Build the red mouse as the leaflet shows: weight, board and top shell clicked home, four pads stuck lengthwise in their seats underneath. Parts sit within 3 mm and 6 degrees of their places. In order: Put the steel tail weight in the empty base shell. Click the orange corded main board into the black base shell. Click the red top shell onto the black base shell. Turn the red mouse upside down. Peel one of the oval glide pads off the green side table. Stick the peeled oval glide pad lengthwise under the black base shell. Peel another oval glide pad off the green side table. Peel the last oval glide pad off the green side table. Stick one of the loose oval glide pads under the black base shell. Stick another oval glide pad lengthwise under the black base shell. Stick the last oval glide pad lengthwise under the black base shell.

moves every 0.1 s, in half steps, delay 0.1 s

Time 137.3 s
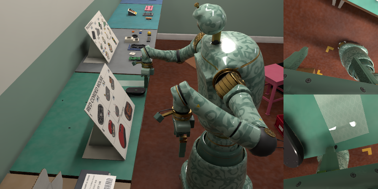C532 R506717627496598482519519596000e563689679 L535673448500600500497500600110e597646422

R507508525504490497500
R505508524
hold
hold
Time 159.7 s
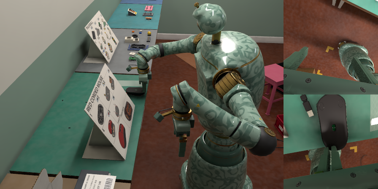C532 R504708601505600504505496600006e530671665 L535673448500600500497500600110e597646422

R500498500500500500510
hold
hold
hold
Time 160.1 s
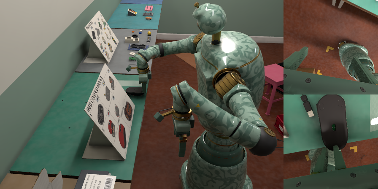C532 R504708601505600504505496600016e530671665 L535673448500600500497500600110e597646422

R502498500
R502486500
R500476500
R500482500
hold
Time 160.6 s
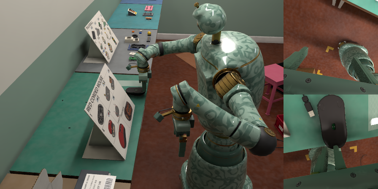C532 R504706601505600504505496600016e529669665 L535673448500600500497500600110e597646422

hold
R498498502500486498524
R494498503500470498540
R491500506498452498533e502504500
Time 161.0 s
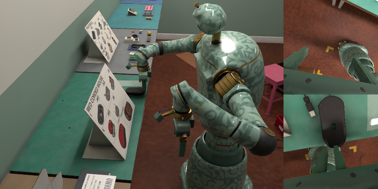C532 R504705601505600504501496600030e528668665 L535673448500600500497500600110e597646422

R487502507495436497526e502502502
R485502507495428497500e500498502
R487502507495426497500e500504500
R485500509495424497500e500504500
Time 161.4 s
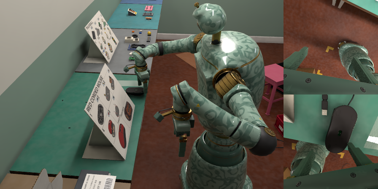C532 R501705602506600504458499591082e529669665 L535673448500600500497500600110e597646422

R483502509495426497500e500502498
R472502514498440498500e500500498
R465504517498458498500e499506494
R469510516498478498500
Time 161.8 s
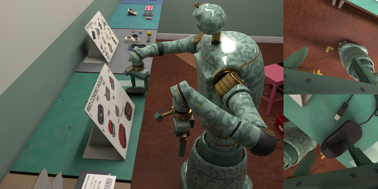C532 R497706604506600504418503558082e529669665 L535673448500600500497500600110e596646422

R480514510500494500500
R491512506
R496510503
R500510500
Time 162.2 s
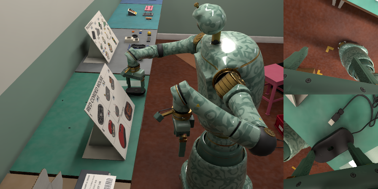C532 R492708607507600504413504549082e529672663 L535673448500600500497500600110e596646422

R500512500
R502516500
R502518500
R502520502
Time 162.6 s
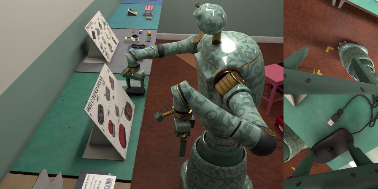C532 R491709607506600504413504549082e529672663 L536672448500600500497500600110e596646422

R502518502
R502514500
R502510500
R502504500
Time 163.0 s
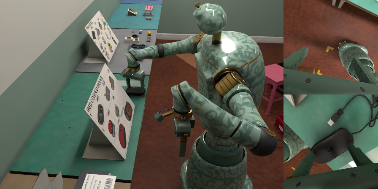C532 R491709607506600503413504549082e529672663 L536673448500600500497500600110e596646422

R502498500
R500488500
R500476500
R502470500
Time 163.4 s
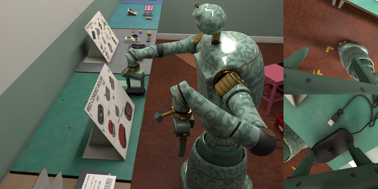C532 R491708607506600504413504550082e529671663 L535673448500600500497500600110e596646422

R502474500
R500484500
hold
hold
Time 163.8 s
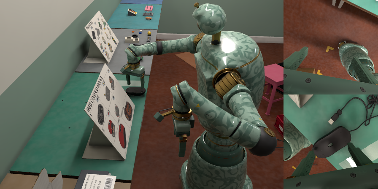C532 R491703607506600504413503549082e527667664 L535673448500600500497500600110e596646422

hold
R507498515500512502500
R514496530500528502483
R522496549500546502500
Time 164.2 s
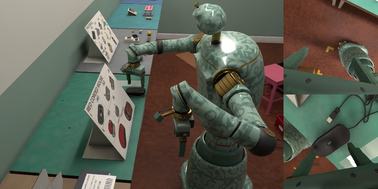C532 R492702609506600504417503555082e528666665 L535673448500600500497500600110e596646422

R527496564500562502480
R531496574502570502500
R531494575502570502484
R531494574500570502500
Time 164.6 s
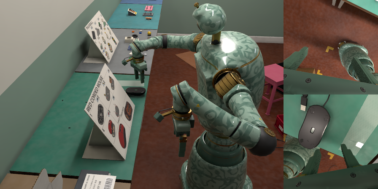C532 R498702623505600502450501587037e537662678 L535673448500600500497500600110e596646422

R533494575501572504485
R533494573503570504500
R531494575502570502488
R531494574502568502500
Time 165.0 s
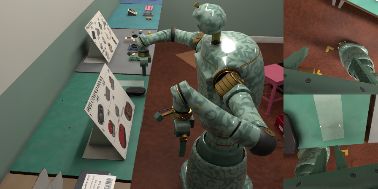C532 R504701637503600500496500600020e552656690 L535673448500600500497500600110e596646422

R531494574502570502494
R531494575502570502500
R531494575503570504500
R531494574503568504500
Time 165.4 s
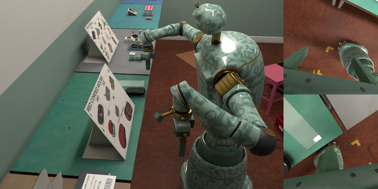C532 R511700656502600499554500584000e568648697 L535673448500600500497500600110e596646422

R530494570502564502500
R523494557500546502500
R516496542500526502500
R509498523
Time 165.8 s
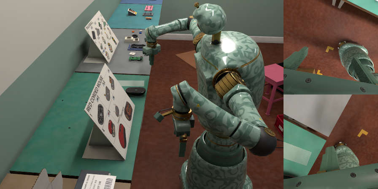C532 R516699669500600499583501556000e582640699 L535673448500600500497500600110e596646422

R503500506502502500500
hold
hold
R500498500
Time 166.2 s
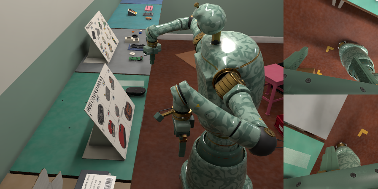C532 R517699671500600500585500553000e584639699 L535673448500600500497500600110e596646422

B501498505
B504494515
B508490527
B511486538
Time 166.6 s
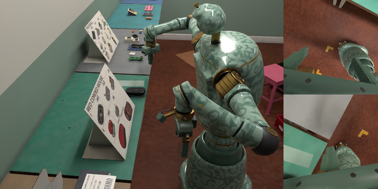C532 R512699670500600500583500556000e581639700 L538673448500600500494500600110e598646423

B513482547
B516479555
B518476563
B520473571
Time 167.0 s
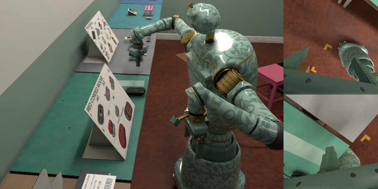C532 R490699661500600500573500568000e556639701 L549672445500600500479500598110e611646429

B522472575
B523471577
B523470578
B523470578
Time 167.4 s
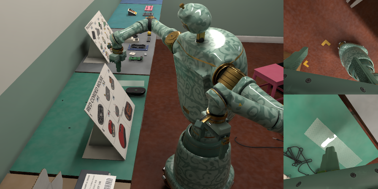C532 R460699641500600500556500583000e516639695 L567673444500600500457500590110e631646442

B522472576
B521473572
B520474568
B518477561
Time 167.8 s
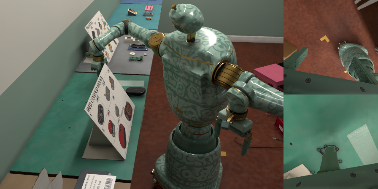C532 R436699615500600500536500593000e477639680 L584673448500600500438500578110e647646461

B515480552
B512483543
B509488532
B506492522
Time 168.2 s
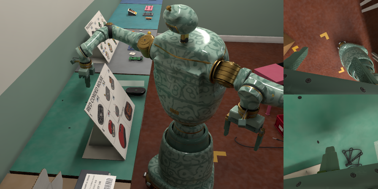C532 R423699596500600500522500598000e453639665 L594673452500600500427500568110e655646476

B503496511
hold
hold
hold
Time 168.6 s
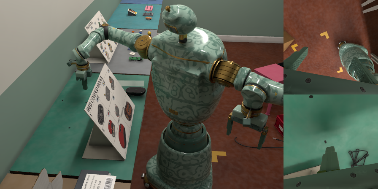C532 R421699592500600500519500598000e447639660 L596673453500600500425500566110e657646480

R500512490494498501500
R498528479489496502500
R497546466483494503500
R496556458480492503500
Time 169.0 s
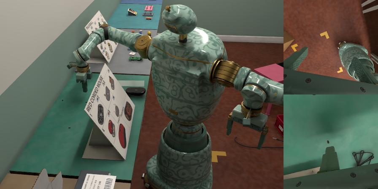C532 R421703588499600495517505598000e447639660 L596673453500600500425500566110e657646479

R497548463482492502500
R497534473486496502500
R498516486
R500504497
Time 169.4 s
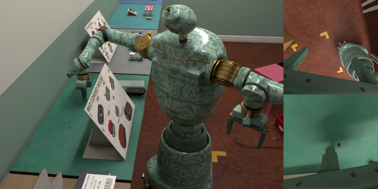C532 R420712581498599484513516598000e445642658 L596673453500600500425500566110e657646479

hold
hold
R502512501
R503524500498498499500
R501524498
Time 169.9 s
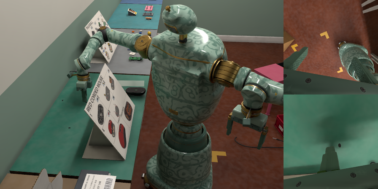C532 R420714581498599483513517598000e445642658 L596673453500600500425500566110e657646479

R500518500
R502510501
hold
hold
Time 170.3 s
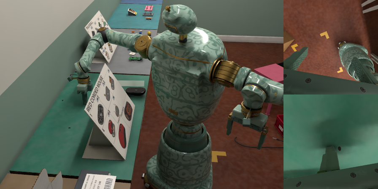C532 R420718581498598483512517598000e444643657 L596673453500600500425500566110e657646479

R500504500
R500506500
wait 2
R499506504
R500506507
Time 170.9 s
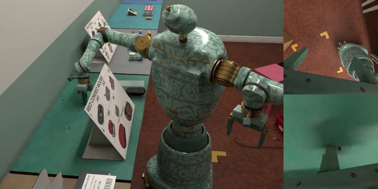C532 R420718581498598483512518598000e444643657 L596673453500600500425500566110e657646479

R500508510502500501500
R501508513
R501508516
R503508517
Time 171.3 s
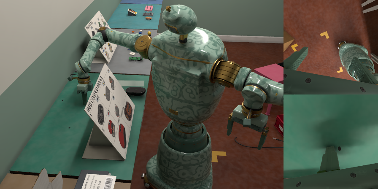C532 R420718581498598482512518598000e445642658 L597673453500600500425500566110e657646479

R503508517
R503508517
R502508518
R503508520
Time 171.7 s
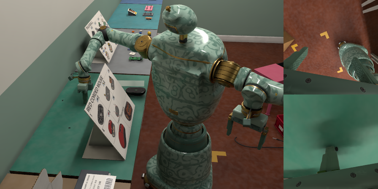C532 R420718583498598481512519597000e446641659 L596673453500600500425500566110e657646479

R503508520
R504508522
R504508525
R503508530
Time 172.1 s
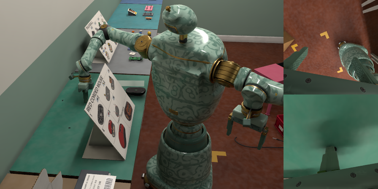C532 R421718585498598481512519597000e447640660 L596673453500600500425500566110e657646479

R504508535
R504506535
R506506536
R505506533
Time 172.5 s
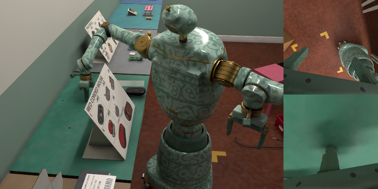C532 R421718591498598482513519597000e450637663 L596673453500600500425500566110e657646479

R504506535
R504506535
R504506535
R504506535
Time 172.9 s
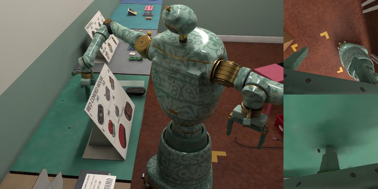C532 R422718597498598481513519597000e453633666 L596673453500600500425500566110e657646479

R504506535
R506506536
R506506536
R504506535503502500500
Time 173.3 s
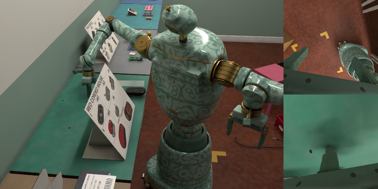C532 R423718602498598482513519597000e456630668 L596673453500600500425500566110e657646479

R504506535503510500500
R504504535503520500500
R504504535503526500500e519490511
R504504532503532500500
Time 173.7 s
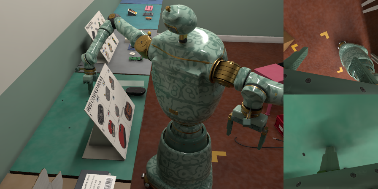C532 R423718609496598482523518596000e460626670 L596673453500600500425500566110e657646479

R505504531503536500500
R506504529502538501500
R509504529502538501500
R510504527501540498500
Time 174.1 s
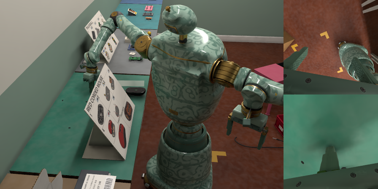C532 R424718614491598484548518586000e464624672 L596673453500600500425500566110e657646479

R511504525501540498500
R512504524503540500500
R515504523503542500500e513492507
R516504522500542500500
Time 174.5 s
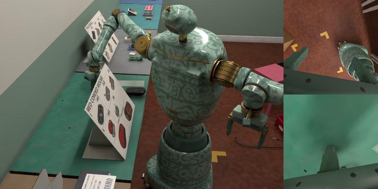C532 R426718618487598488571518568000e466620673 L596673453500600500425500566110e657646479

R519504521500538500500
R520502520501534498500
R523502516502524497500
R522502514501514498500
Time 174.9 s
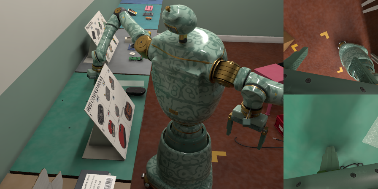C532 R430718622484598491587518546000e470618674 L596673453500600500425500566110e657646479

R520502510
R517502507
R511502505
hold
